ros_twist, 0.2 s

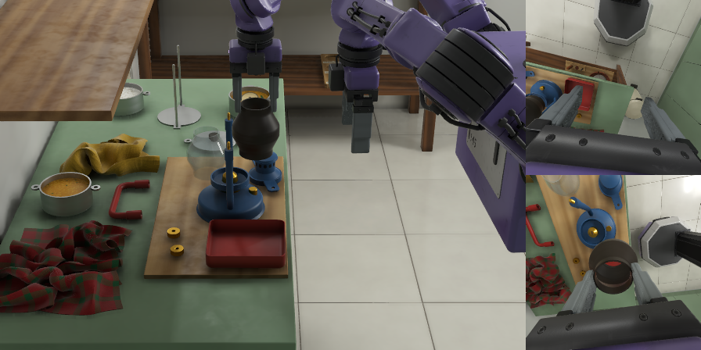R 494 -258 276, 0 0 -100, -100 2 0, 56. L 343 -19 332, 0 0 -100, 0 100 0, 94. Base. Camera 569 1257 972, -5 -87 -49, -100 6 0

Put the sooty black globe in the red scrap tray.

right_twist: {linear: {x: 0.011, y: 0.209, z: -0.145}, angular: {x: 0.00, y: 0.00, z: 0.00}}
right_gripper: {position: 0.051}
left_twist: {linear: {x: 0.000, y: 0.000, z: 0.000}, angular: {x: 0.00, y: 0.00, z: 0.00}}
left_gripper: {position: 0.094}
cmd_vel: {linear: {x: 0.000, y: 0.000}, angular: {z: 0.00}}
